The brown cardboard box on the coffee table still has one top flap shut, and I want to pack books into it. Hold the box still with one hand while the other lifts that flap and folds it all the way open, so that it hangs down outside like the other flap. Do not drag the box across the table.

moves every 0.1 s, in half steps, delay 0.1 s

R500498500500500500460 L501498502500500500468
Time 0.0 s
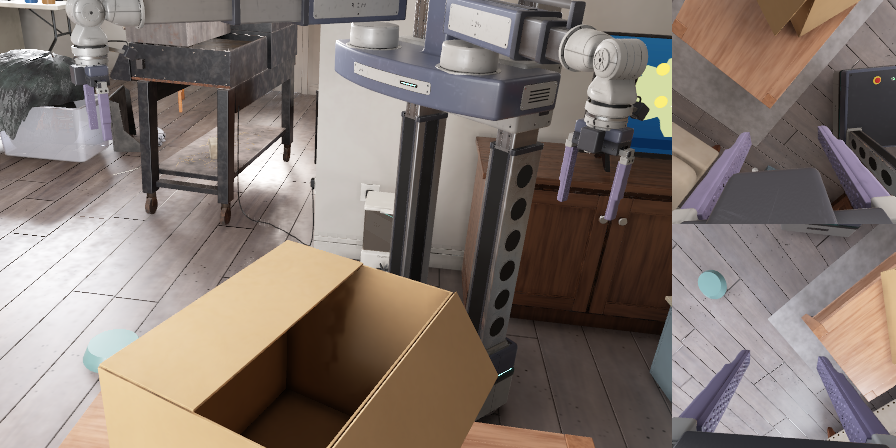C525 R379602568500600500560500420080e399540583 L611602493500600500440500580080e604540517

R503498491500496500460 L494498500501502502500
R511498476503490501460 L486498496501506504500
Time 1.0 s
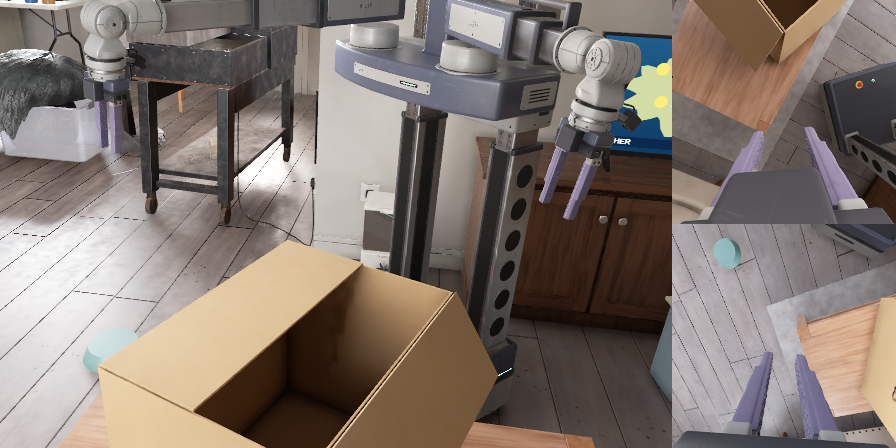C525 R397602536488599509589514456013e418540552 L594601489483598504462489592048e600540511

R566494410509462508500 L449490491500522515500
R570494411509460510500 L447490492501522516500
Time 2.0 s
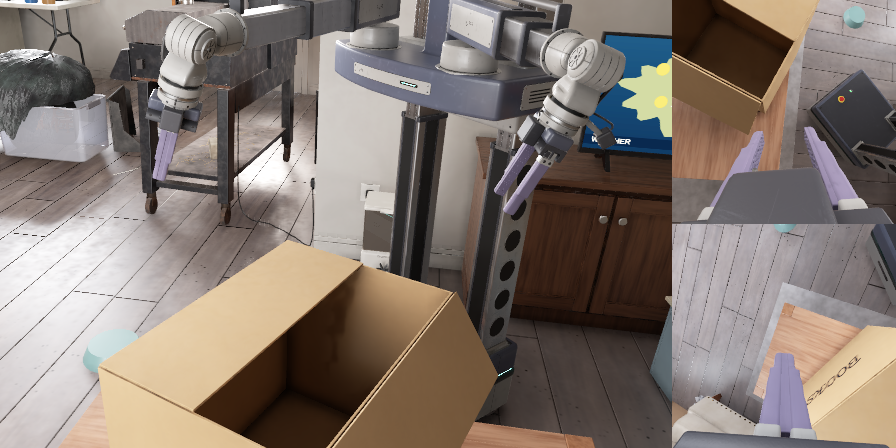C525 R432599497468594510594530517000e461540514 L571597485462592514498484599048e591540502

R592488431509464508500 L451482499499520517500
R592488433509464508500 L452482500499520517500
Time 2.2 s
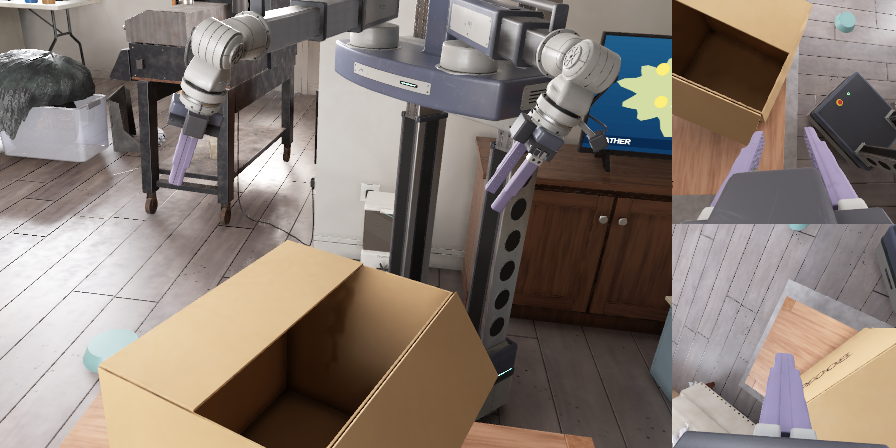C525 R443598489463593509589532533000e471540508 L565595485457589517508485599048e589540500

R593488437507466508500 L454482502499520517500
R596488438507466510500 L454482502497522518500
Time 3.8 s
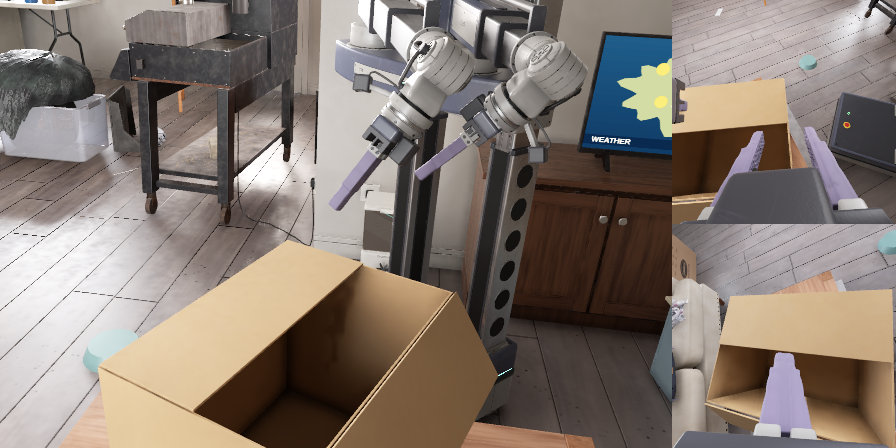C525 R503591458443582492541536584000e537540489 L540585486440573534549500587048e577540490

hold
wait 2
L499496503
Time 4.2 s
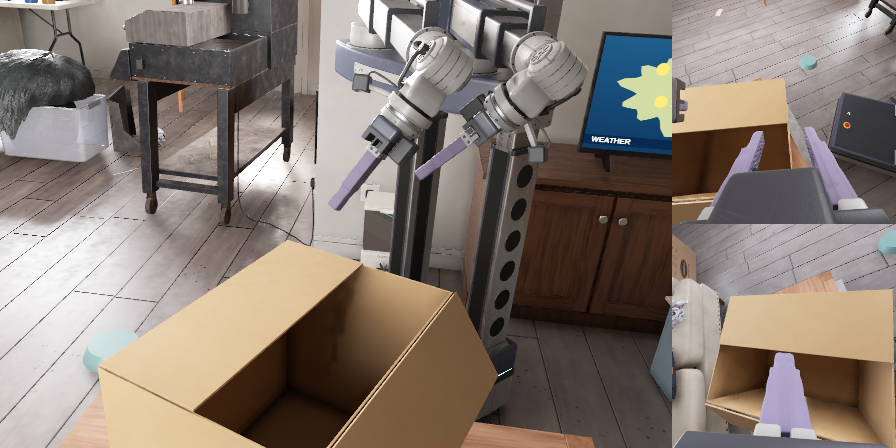C525 R503591458443582492541536584000e537540489 L540585486440573534549500587048e577540490

hold
R499496503
L499496503
hold
R499496503
R499498503 L499498503
R499504503e501508497 L499504503e499508498
R499516503e501520496 L499516503e499520498
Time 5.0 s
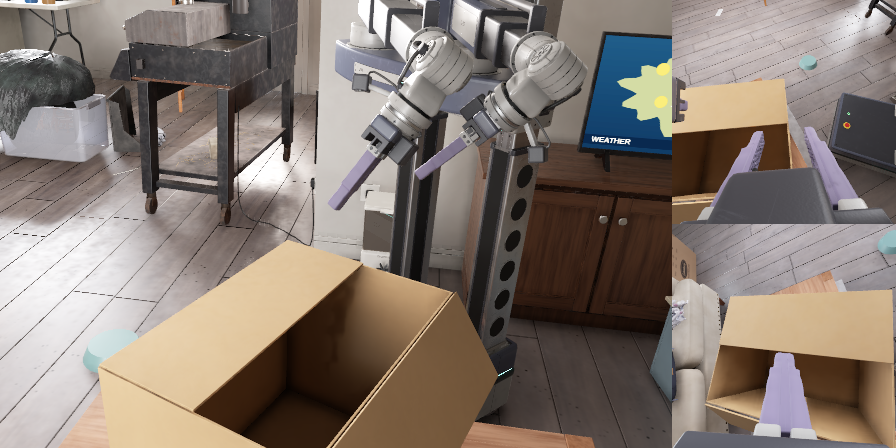C525 R503591459443582492541536584000e537540489 L540585486440573534549500587048e577540490

R499532503e501536497 L499530503e501536497
R498544501e499544496 L499544503e499544498
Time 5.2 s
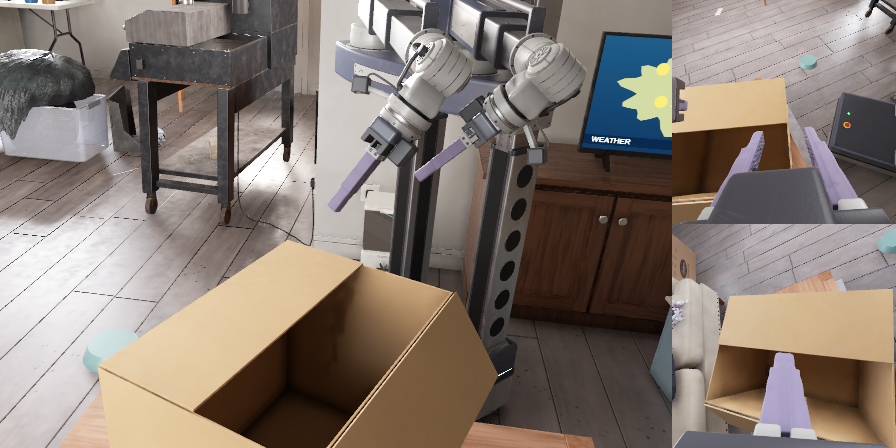C525 R503594459443582492541536584000e537543489 L540589486440573534549500587048e577543490

R498556501e496550495 L499556503e496550501
R498560501e494550495 L498558501e496550501
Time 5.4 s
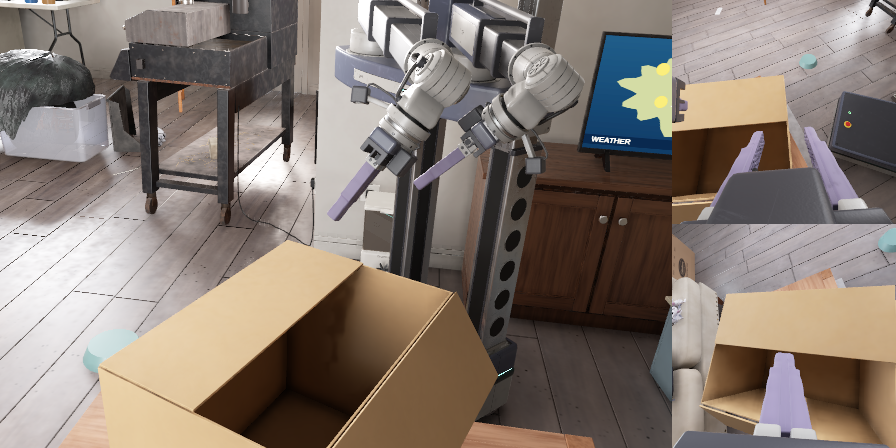C525 R503598459444582492541536584000e537548489 L540592486440573533549500587048e577548491

R501558502501500502500e497550497 L498558501e497550499
R501556502e499550496 L501556502e499550498
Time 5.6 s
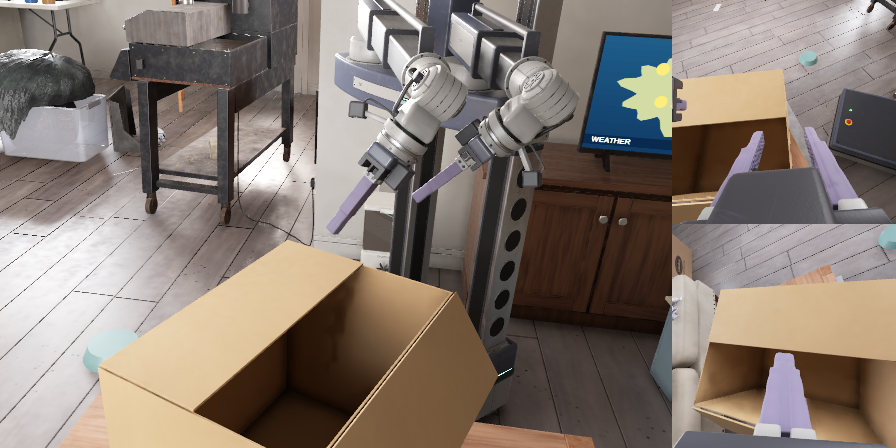C525 R503605459445583493542535584000e536553488 L540599486441574533549500587048e577553491

R501554502e501550497 L501554502503500503500e500550500
R499556503e499550498 L501554502e499550498
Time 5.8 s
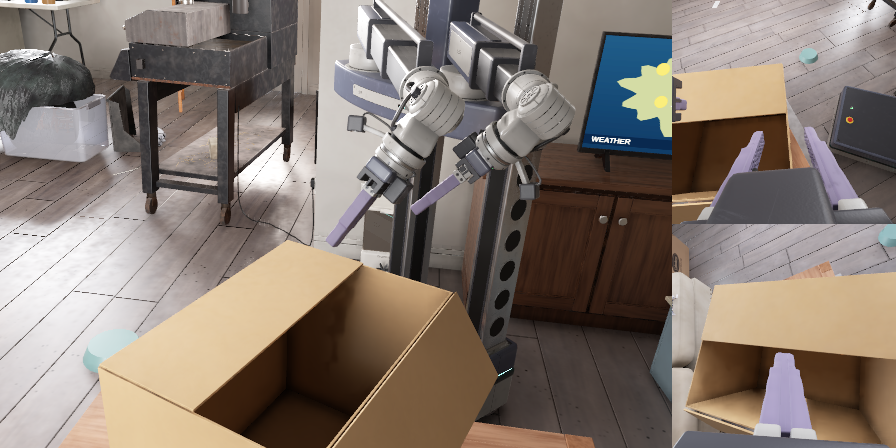C525 R503609458445583493542535584000e536558488 L540603486441574533549500587048e577558491

R499556503e499550498 L498554501e499550498
R501556502e499550498 L499554503e500550500
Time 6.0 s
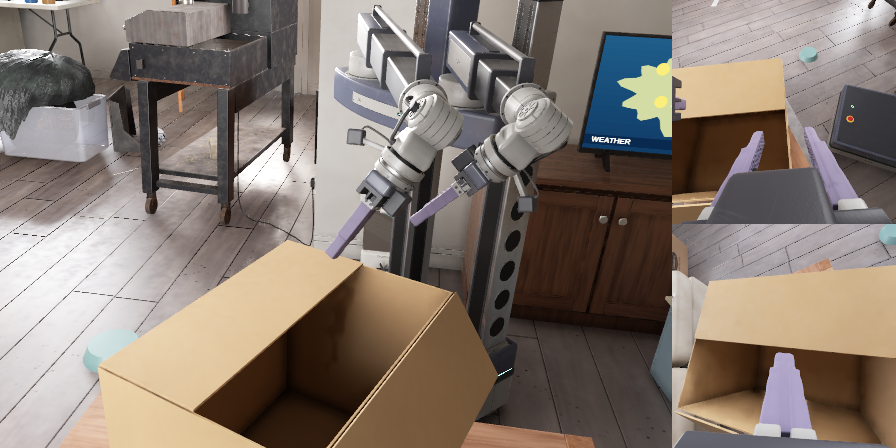C525 R503614459445583493542535584000e536563488 L540608486441574533549500587048e577563491

R501554502e501550497 L499552503e500550500
R501554502e501550497 L501552502e500550500
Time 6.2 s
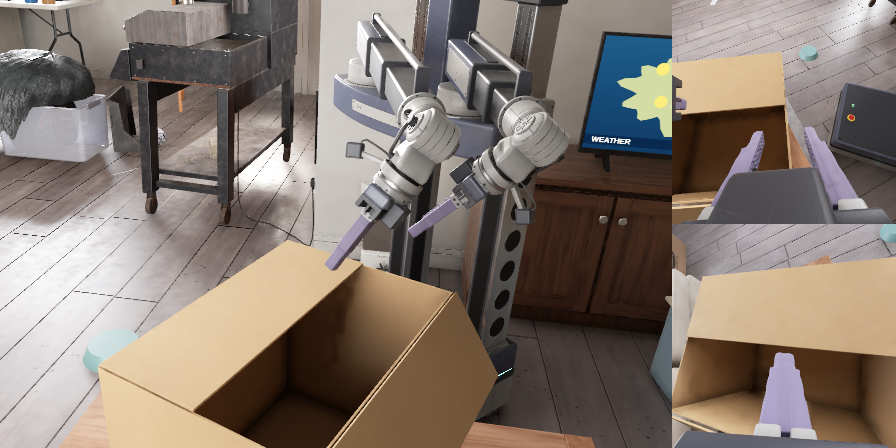C525 R503619459445583493542535584000e536568488 L540613486441574533549500587048e577568491

R499554503e499550498 L501554502e500550500
R498548501e504550499 L498548501e502550499
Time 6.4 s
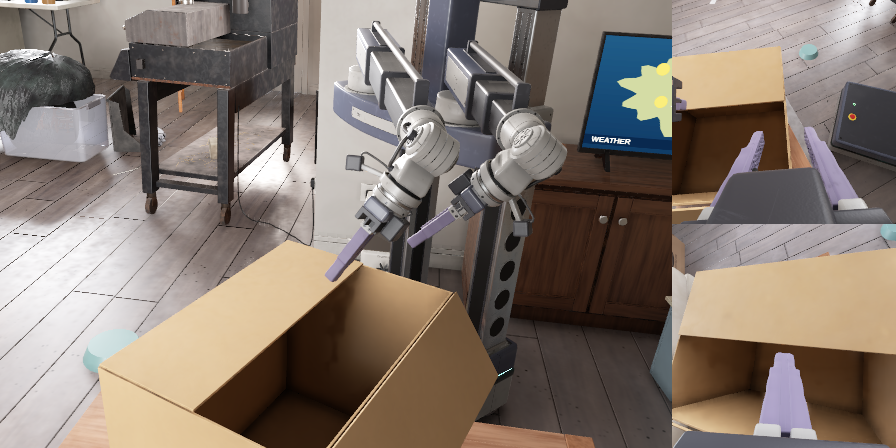C525 R503624459445583493542535584000e537573488 L540618486441574533549500587048e577573491

R498538501e508546498 L498536501e505546496
R500522500e506528498 L498520501e505528496
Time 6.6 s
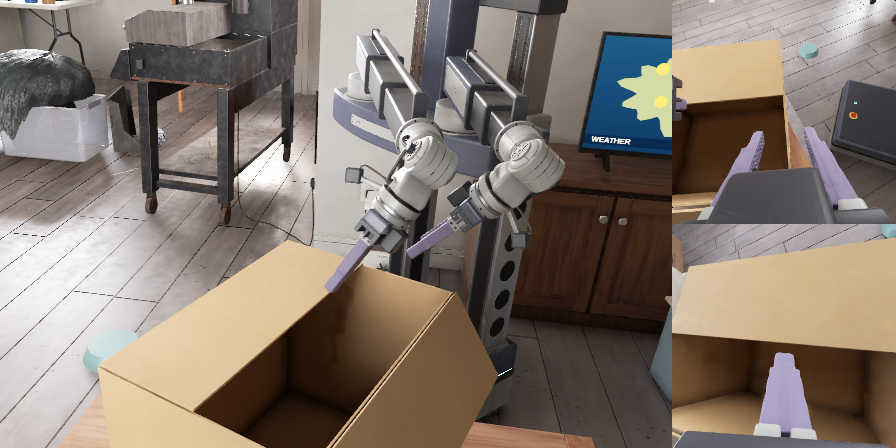C525 R503628459444583493541535584000e537577488 L540622486441573534549500587048e577577490

L501506502
R499496503
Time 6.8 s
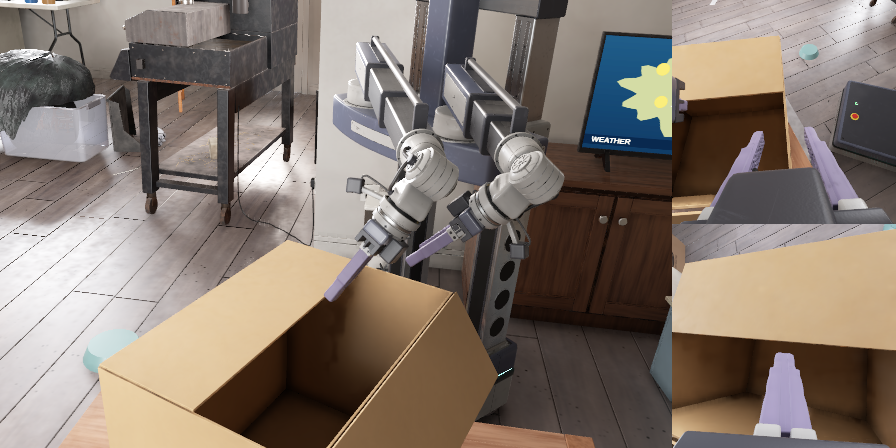C525 R503631458443582493541536584000e537579488 L540625486440572534549500587048e577579490

hold
hold
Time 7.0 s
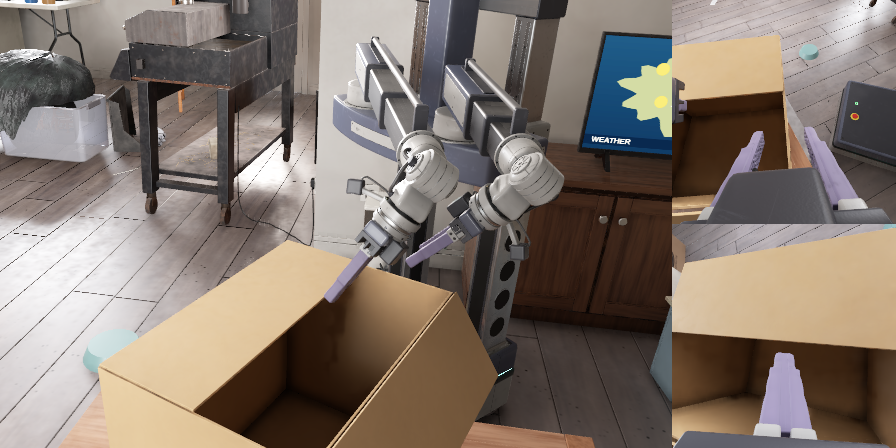C525 R503630459443582493541536584000e537579488 L540624486440572534549500587048e577579490

hold
R499502503 L499502503
R499514503e501516497 L499514503e500516500
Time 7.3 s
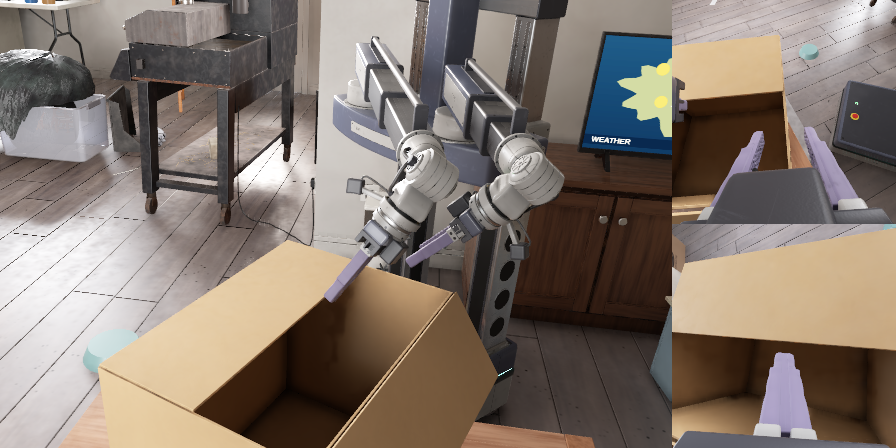C525 R503630459443582493541536584000e537579489 L540624486440572534549500587048e577579490

R498530501e501534497 L498530501e500534500
R500548500e497544497 L498548501e498544501
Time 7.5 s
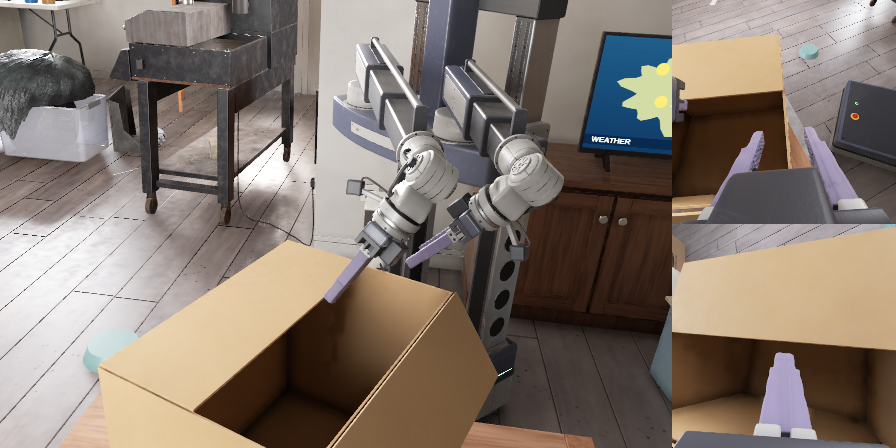C525 R503632459443582493541536584000e537582489 L540626486440572534549500587048e577582490

R500558500e495550497 L498558501e495550504
R499558503e495550497 L499558503e497550503
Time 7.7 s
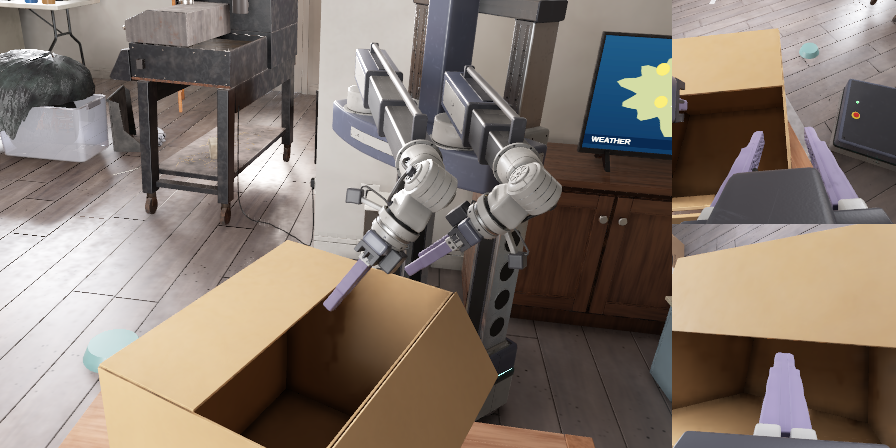C525 R503637459444582493541535584000e537587488 L540631486440573534549500587048e577587490

R499556503e496550499 L501556502e499550503
R501554502e499550498 L501554502e501550502
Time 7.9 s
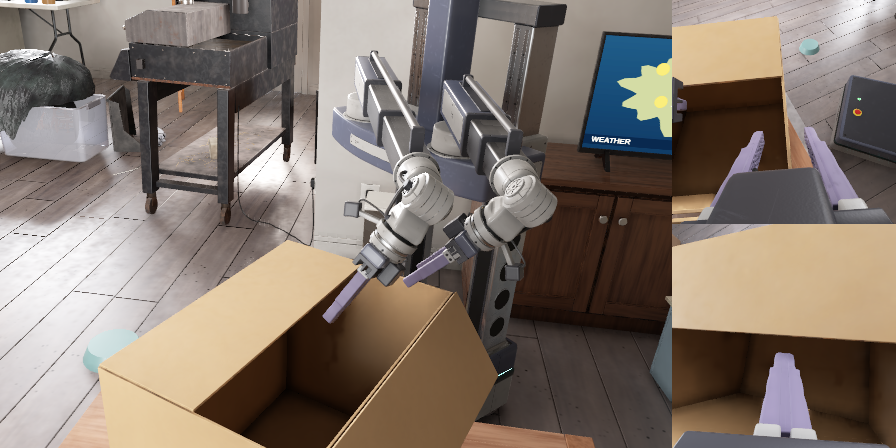C525 R503643459444583493541535584000e537592488 L540637486441573533549500587048e577592491

R500546500e504550499 L501546502e504550499
R500530500e508538500 L499528503e505538496
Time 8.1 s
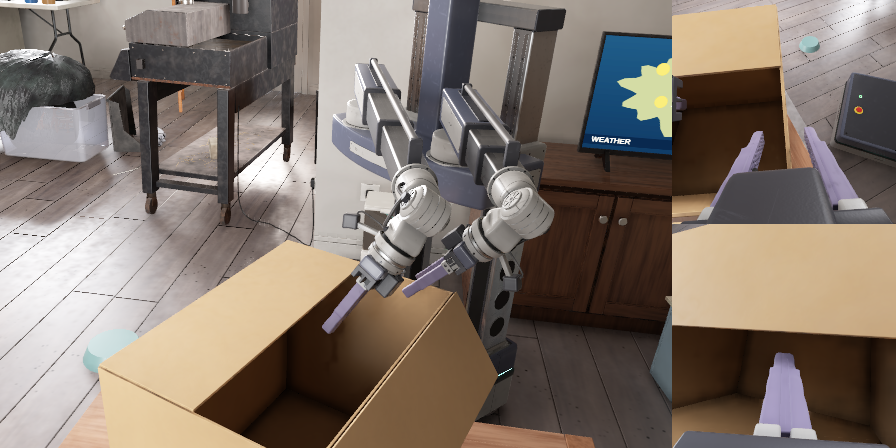C525 R503648459444583493541535584000e537597488 L540642486441574533549500587048e577597490

hold
L498498501
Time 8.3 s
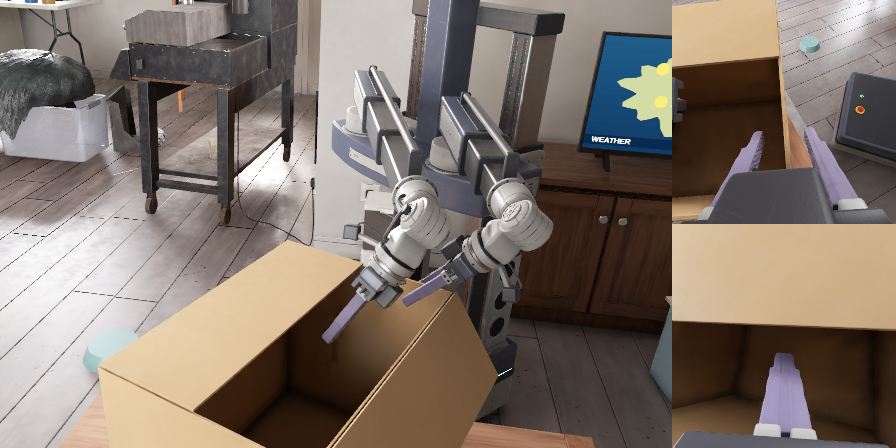C525 R503651458443582493541536584000e537599488 L540645486440572534549500587048e577599490

R499494503
hold
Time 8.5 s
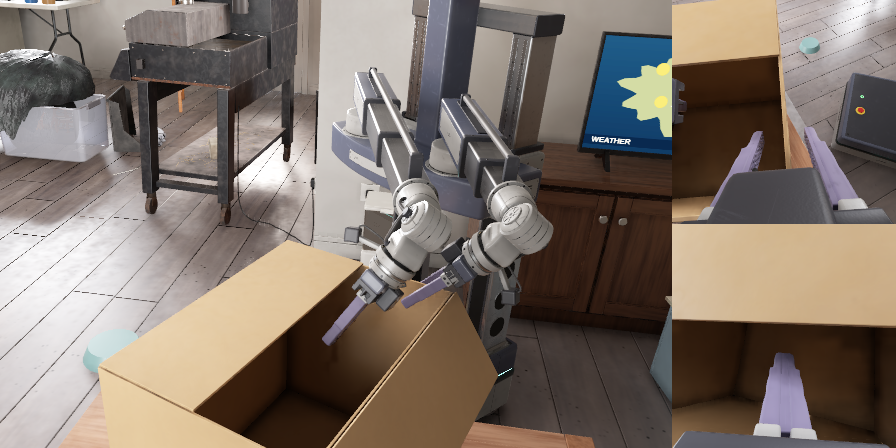C525 R503651459443582493541536584000e537599488 L540645486440572534549500587048e577599490

hold
L501496502500500500460
L501496502500500500460
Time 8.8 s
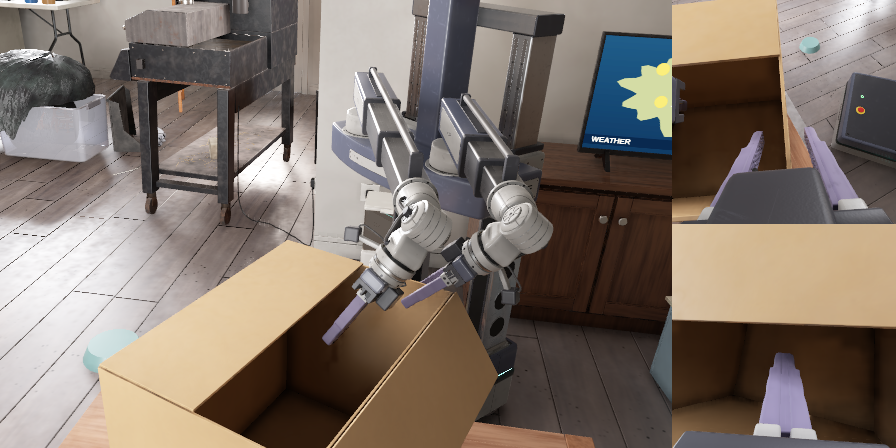C525 R503651459443582493541536584000e537599488 L540645486440572534549500587048e577599490

L501496502500500500460
hold
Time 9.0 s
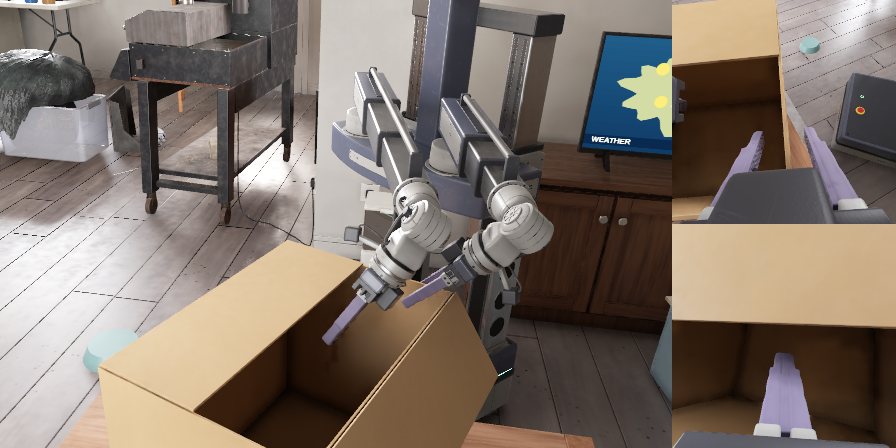C525 R503651459443582493541536584000e537599488 L540645486440572534549500587037e577599490

L498498501500500500460
L498498501500500500467
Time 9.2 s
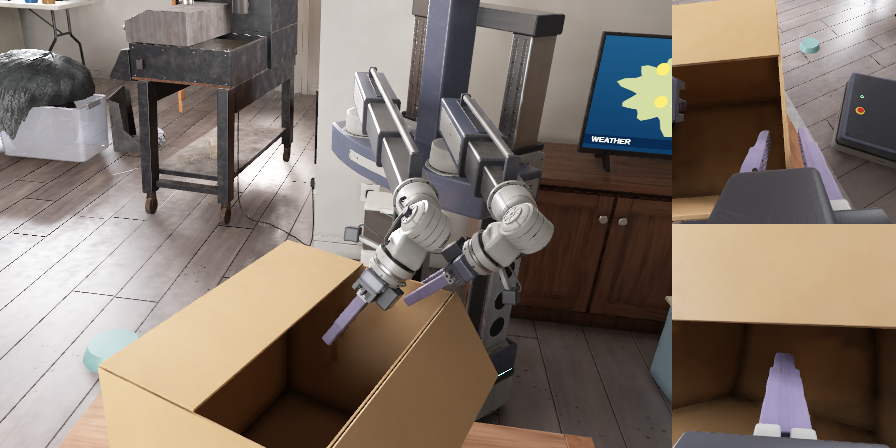C525 R503651459443582493541536584000e537599488 L540645486440572534549500587024e577599490

hold
hold
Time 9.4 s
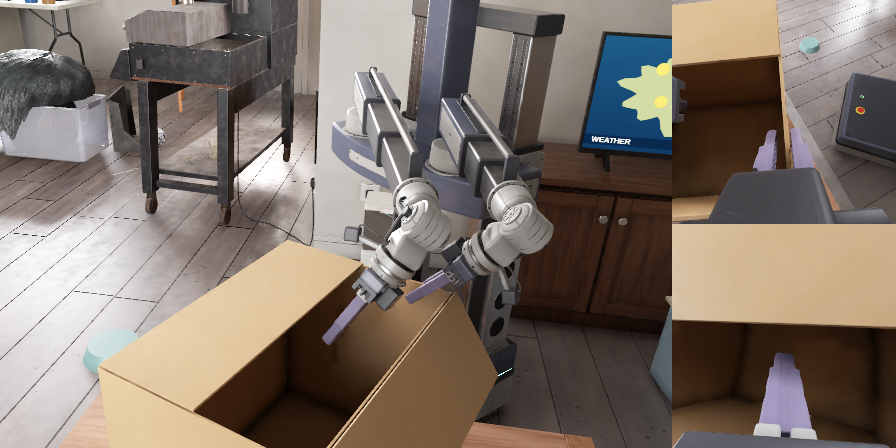C525 R503650459443582493541536584000e537599488 L540645486440572534549500587004e577599490

hold
hold
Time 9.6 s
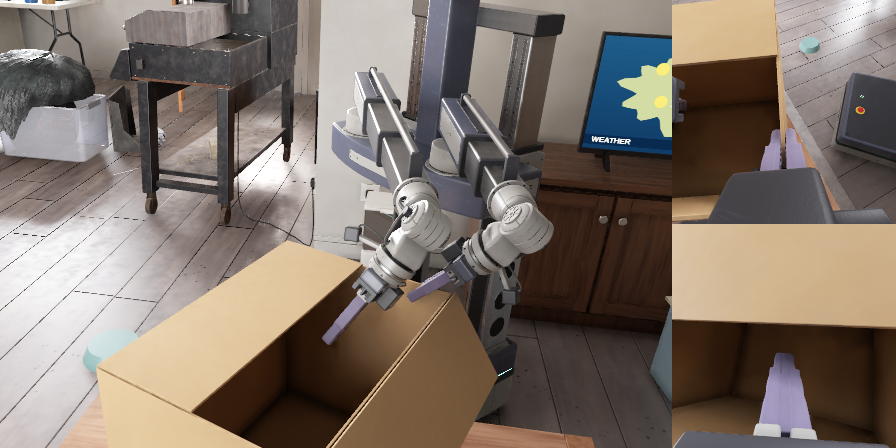C525 R503650459443582493541536584000e537599488 L540645486440572534549500587004e577599490

R494498508502502499500
R488498521508504500500
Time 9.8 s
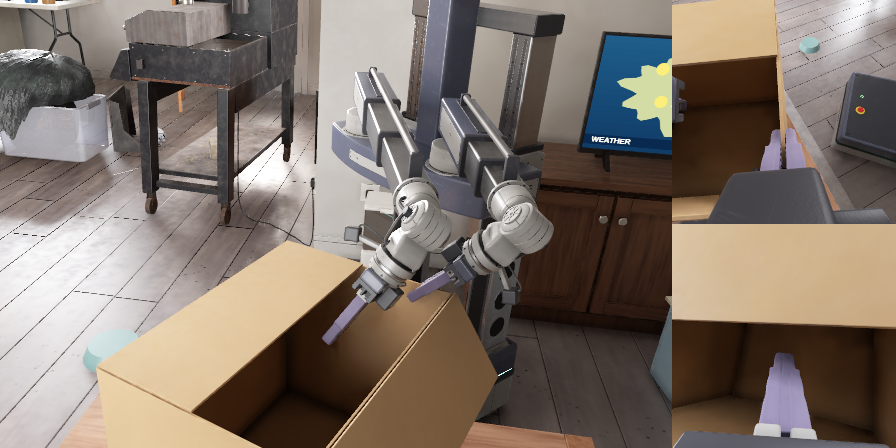C525 R503651459443582493541536584000e537599488 L540645486440572534549500587004e577599490

R477494532513506502500
R465488534515506508500
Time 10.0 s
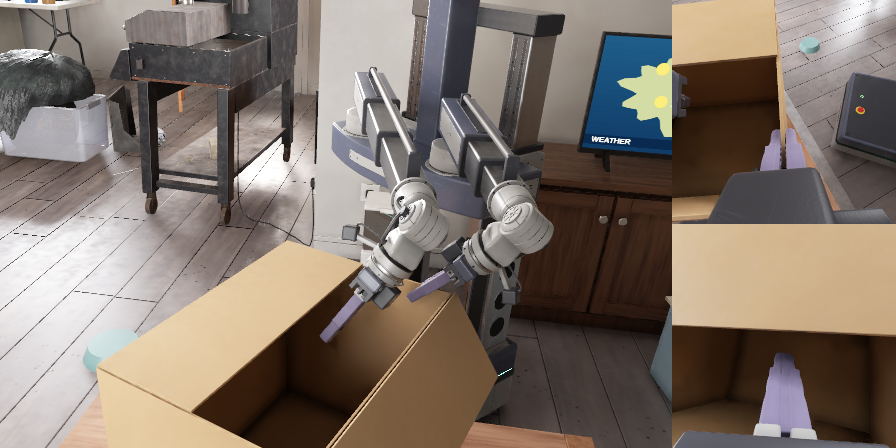C525 R500650463442582499543531585000e536599488 L540645486440572534549500587004e577599490

R455478525511502515500
R452468507505498522500
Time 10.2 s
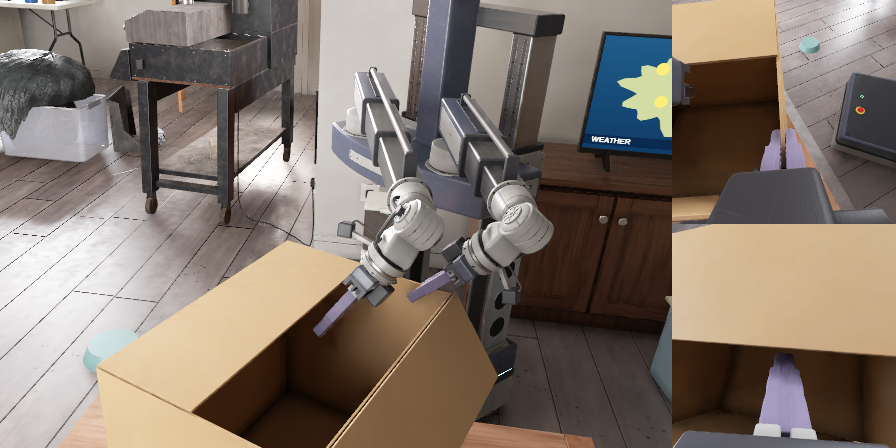C525 R496648465438578502541531586000e534599489 L540645486440572534549500587004e577599490

R455460491500494525500
R458456480496492526500
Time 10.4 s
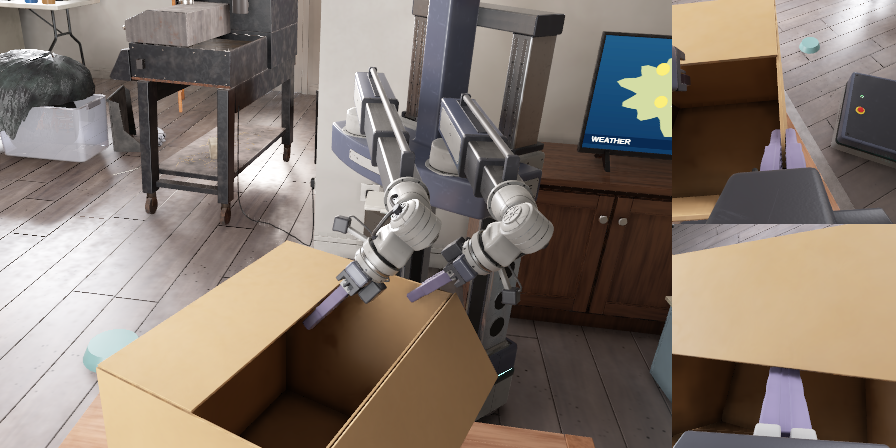C525 R493646464433574501538533586000e534599489 L540645486440572534549500587004e577599490

R461454475494490527500
R466452473492490528500
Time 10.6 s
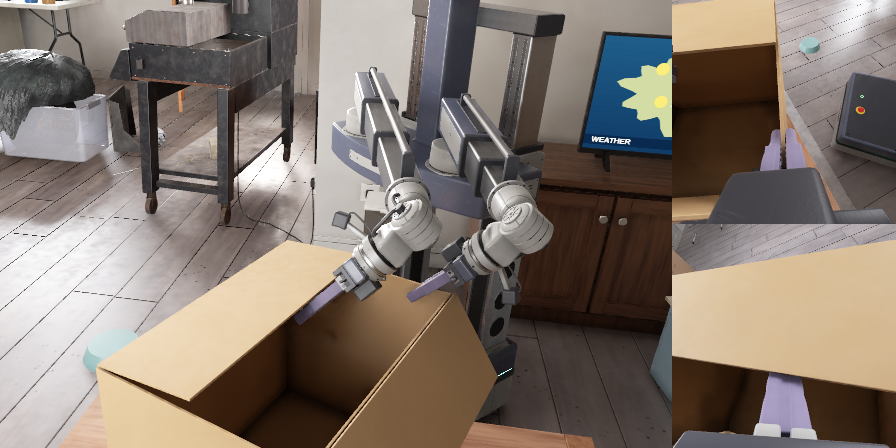C525 R488641461425566496531539587000e534599488 L540645486440572534549500587004e577599490

R470450470492488528500
R470446470492488528500
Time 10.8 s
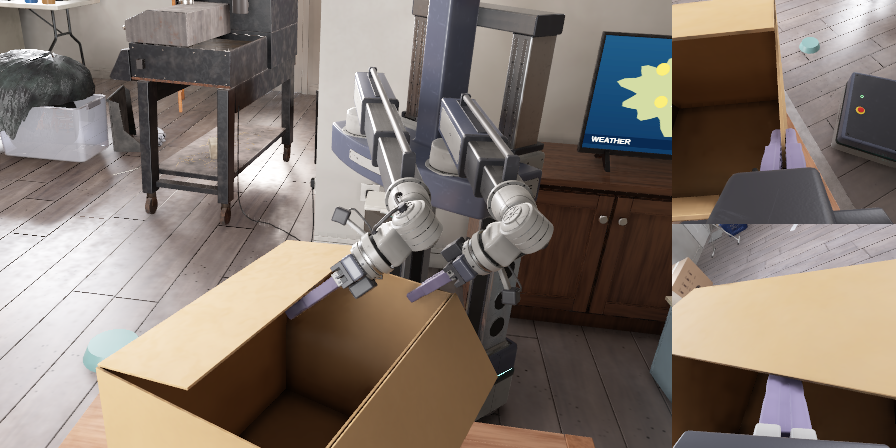C525 R485636458420559492523544587000e535599488 L540645486440572534549500587004e577599490

R468440472491488530500
R465434475491488532500
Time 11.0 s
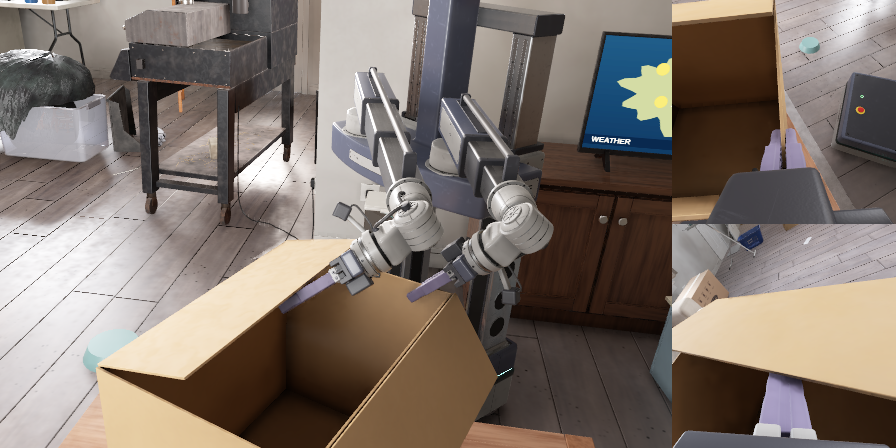C525 R483632456416553488518547586000e535599488 L540645486440572534549500587004e577599490

R457426484492488536500
R446420494493490538500
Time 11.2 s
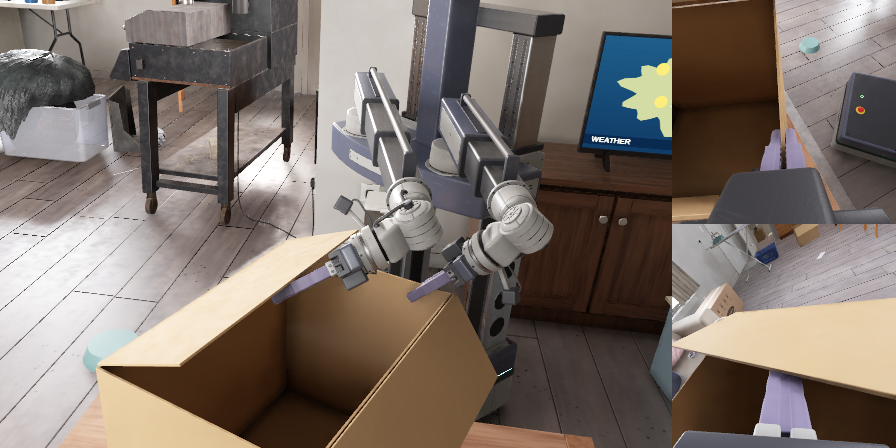C525 R478624453410539483506552585000e534599489 L540645486440572534549500587004e577599490

R432416511494492540500
R416418526495492537500
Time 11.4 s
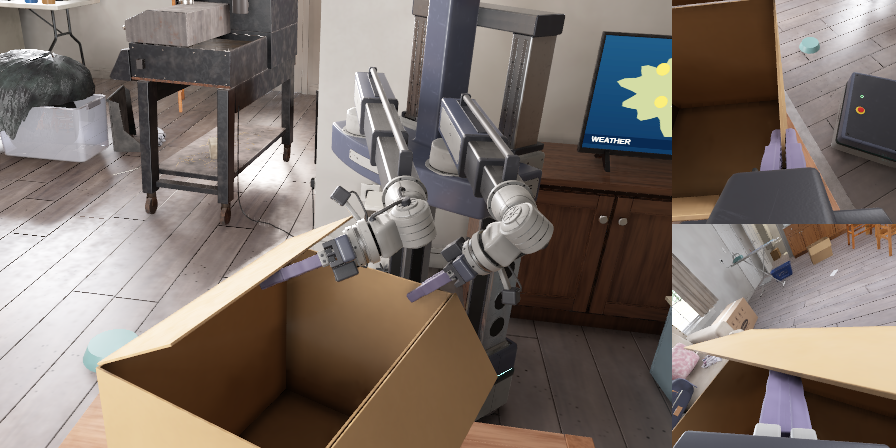C525 R473618454407530480500553585000e531599491 L540645486440572534549500587004e577599490

R402430541499494532500
R397448551501494525500
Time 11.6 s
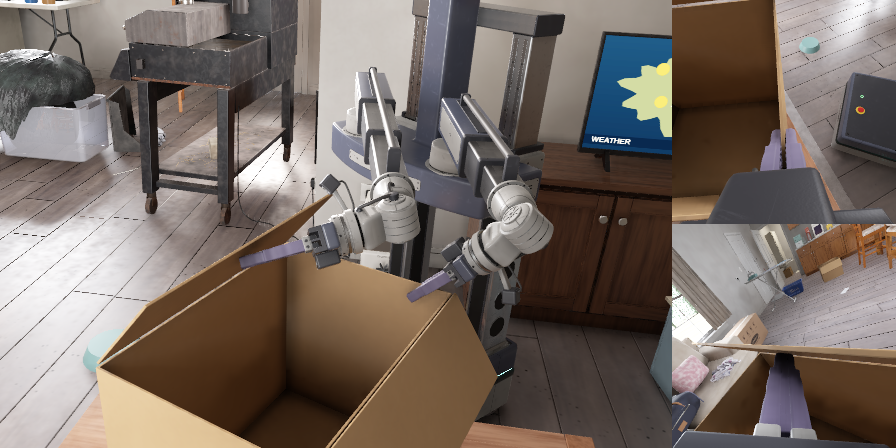C525 R464612457404520478491553584000e525599496 L540645486440572534549500587004e577599490

R394468556505496515500
R395490560508496506500
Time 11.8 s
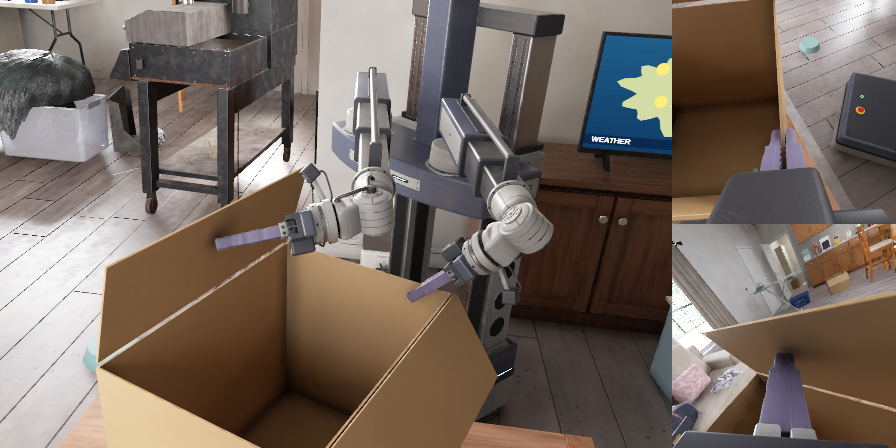C525 R454608463404514477487551585000e516599502 L540645486440572534549500587004e577599490

R397514558509494495500
R400538555512492484500
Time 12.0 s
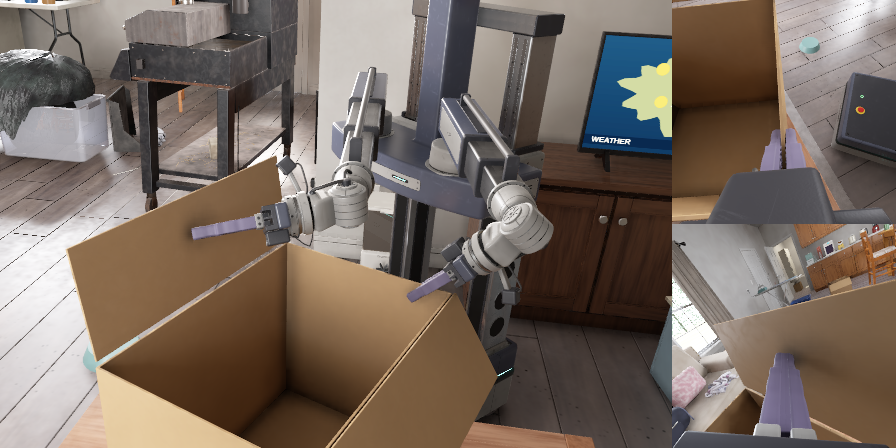C525 R442610469405517475486548586000e507599509 L540645486440572534549500587004e577599490

R412558547512490473500
R428574539513490467500
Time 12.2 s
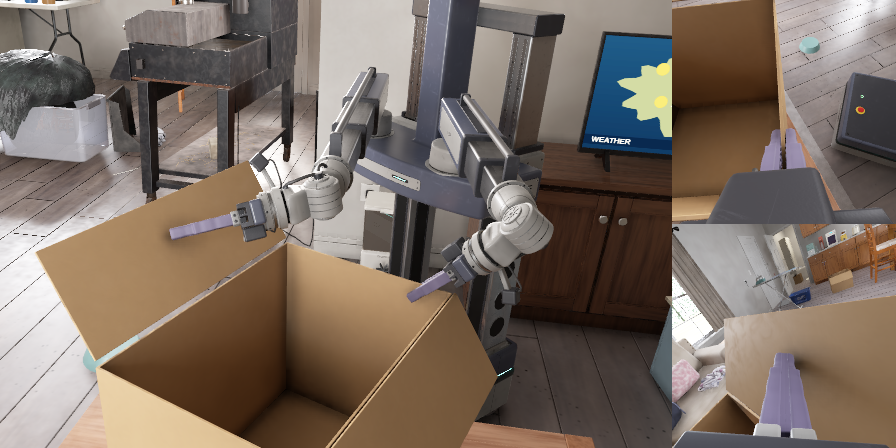C525 R435615473407524473487546588000e498599514 L540645486440572534549500587004e577599490

R448580533513488460500
R467582527510488459500
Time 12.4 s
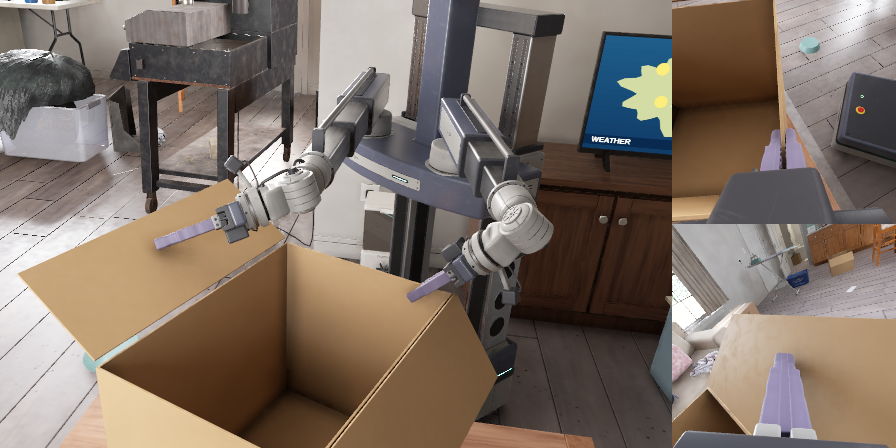C525 R430622476412537471489544589000e491599519 L540645486440572534549500587004e577599490

R482580522510488459500
R495576518510490457500
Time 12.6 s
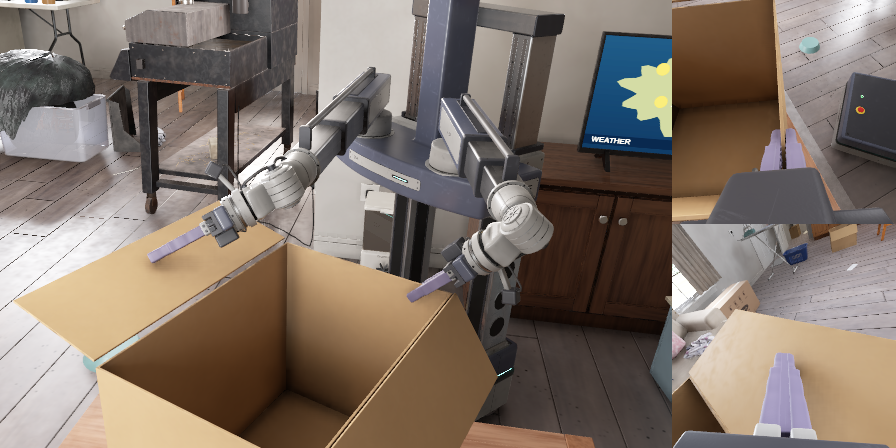C525 R427632479421552469492542590000e485599522 L540645486440572534549500587004e577599490

R505572517508490458500
R516568516506490458500
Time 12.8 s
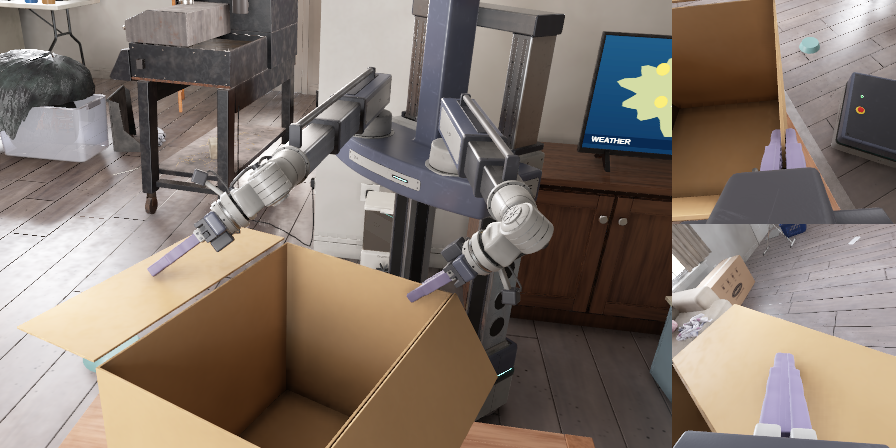C525 R428637479427561468494541591000e481599524 L540645486440572534549500587004e577599490

R524564516505490456500
R531558513505490456500
